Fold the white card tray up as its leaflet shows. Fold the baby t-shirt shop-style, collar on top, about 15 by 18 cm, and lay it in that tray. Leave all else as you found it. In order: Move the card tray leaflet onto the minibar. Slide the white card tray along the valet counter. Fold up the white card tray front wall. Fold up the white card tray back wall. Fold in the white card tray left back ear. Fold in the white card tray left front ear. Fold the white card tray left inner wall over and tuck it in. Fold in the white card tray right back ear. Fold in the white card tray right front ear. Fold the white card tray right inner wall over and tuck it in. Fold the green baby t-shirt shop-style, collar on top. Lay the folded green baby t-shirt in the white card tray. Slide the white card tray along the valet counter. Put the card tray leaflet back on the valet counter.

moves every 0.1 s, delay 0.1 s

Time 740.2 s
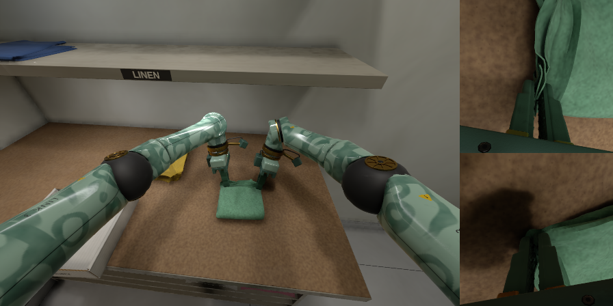C540 R524627348476595479491476403006e560557294 L497629351519595474492476403007e451563303 E506540

R500501499
hold
L500501499
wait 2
R500500499 L500499499
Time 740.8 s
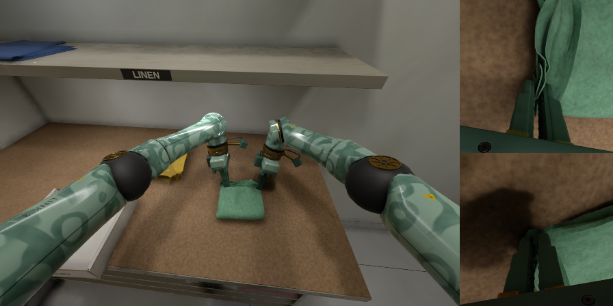C540 R524627348476595478492476403006e560557294 L497629351519595475492476403007e450563303 E506540

R500498499 L500498499
R500496499501500500500 L500496499501500500500
R500494499502500500500 L499494499502500500500
R501492499502500500500 L499492499503500500500
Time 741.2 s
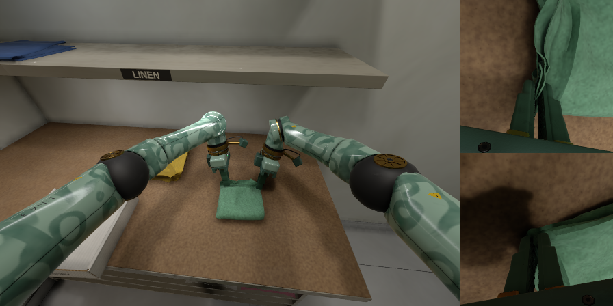C540 R523626348476595479492477403006e563556294 L497627350520595476492477403006e447562304 E506540

R500491498502500500490 L500491498
R500490498503500500500 L500491498502500500490
R500490498 L499490497503500500500
R500490497502500500500 L499490497
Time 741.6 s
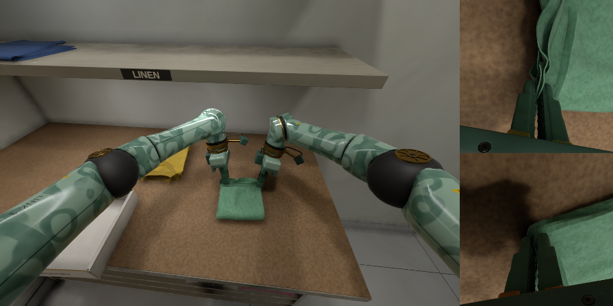C540 R523622347476596483492480402005e569553293 L497623350520596480492481402005e442562304 E506540

R499490497502500500500 L499491497502500500500
R500491497502500500500 L500492496502500500500
R500493496502500500500 L500493497502500500500
L500496498
